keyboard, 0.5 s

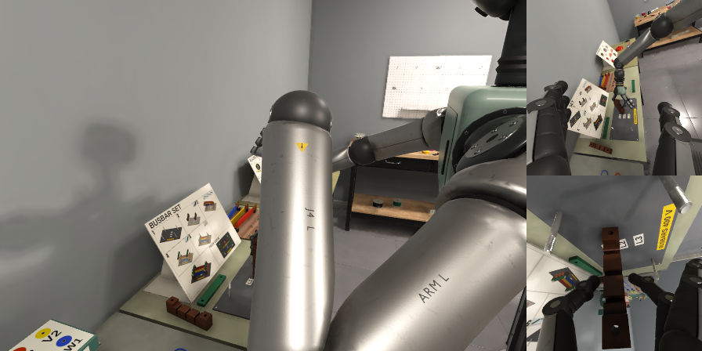R -4 607 959, -38 75 -55, 82 -1 -57, 41, tips 0 -30 145, 23 100 131, 0 29 147, -23 101 131. L 57 167 648, 4 37 93, 88 42 -21, 126, tips 0 76 145, 23 -74 147, 0 -74 147, -23 -74 147. Base. Camera 1548, 0 31 95, 100 -1 0

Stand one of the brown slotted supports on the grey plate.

R> x13 thumb 0 6 0 index 0 -1 1 middle 0 -9 0
